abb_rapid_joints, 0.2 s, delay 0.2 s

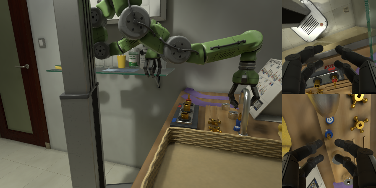R joints -5 14 34 53 136 125 -3, 575 -157 103, 0 0 -100, -80 59 0, 23, tips 18 -20 146, 18 20 147, -18 20 147, -18 -20 147. L joints -10 -60 56 122 75 -165 -50, 244 170 190, 0 0 -100, 70 71 0, 24, tips 18 20 147, 18 -20 147, -18 -20 147, -18 20 147. Torso joints 838. Base. Camera 92 -827 345, 8 96 -26, 100 -8 -1
T_ROB_R: MoveAbsJ [-4.7,13.9,33.6,53.3,135.8,125.4,-2.9], vmax, fine, tool0;
T_ROB_R: g_MoveTo 23.4;
T_ROB_R: Set_thumb [18.3,-19.9,146.3];
T_ROB_R: Set_index [18.4,19.5,146.5];
T_ROB_R: Set_middle [-18.4,19.6,146.8];
T_ROB_R: Set_ring [-18.4,-20.0,146.5];
T_ROB_L: MoveAbsJ [-9.9,-59.9,56.0,122.2,74.9,-164.8,-49.8], vmax, fine, tool0;
T_ROB_L: g_MoveTo 23.7;
T_ROB_L: Set_thumb [18.4,19.9,146.5];
T_ROB_L: Set_index [18.4,-19.7,146.9];
T_ROB_L: Set_middle [-18.4,-19.7,146.9];
T_ROB_L: Set_ring [-18.4,19.7,146.9];
Set_torso [837.7];
Set_base [0.0,0.0,0.0];

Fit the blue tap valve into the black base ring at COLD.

T_ROB_R: MoveAbsJ [-3.4,18.5,25.3,55.6,136.8,123.7,40.9], vmax, fine, tool0;
T_ROB_R: Set_thumb [18.3,-19.7,146.0];
T_ROB_R: Set_index [18.4,19.4,146.6];
T_ROB_R: Set_middle [-18.4,19.8,146.9];
T_ROB_R: Set_ring [-18.4,-19.6,146.6];
T_ROB_L: MoveAbsJ [-9.9,-60.0,56.0,122.3,74.9,-164.8,-49.8], vmax, fine, tool0;
T_ROB_L: g_MoveTo 24.0;
T_ROB_L: Set_thumb [18.4,20.3,147.1];
T_ROB_L: Set_index [18.4,-20.0,147.0];
T_ROB_L: Set_middle [-18.4,-20.0,147.0];
T_ROB_L: Set_ring [-18.4,20.1,147.0];
Set_base [-0.2,0.0,0.0];
